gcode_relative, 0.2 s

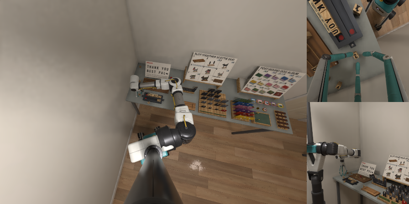R 580 -20 50, 0 0 -100, -5 100 0, 36, tips 0 -24 200, 21 12 199, -21 12 199. Base. Camera 32 -22 1145, 34 -11 -93, -31 -95 0

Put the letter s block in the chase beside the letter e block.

G91 G1 X-0.8 Y-0.7 Z-13.1 A0.0 B0.0 C0.0 S35.5
